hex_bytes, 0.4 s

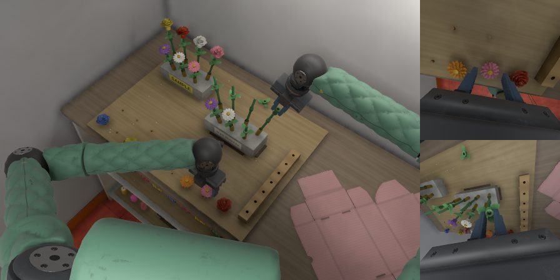R 212 977 781, -25 96 13, 74 28 -61, 17. L -9 1157 603, 0 100 0, 78 0 -63, 54. Base. Camera 2017, 0 83 56, 100 0 0

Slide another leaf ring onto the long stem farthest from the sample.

7F17EE954800800800DA77F87F88BC800800800836800800800
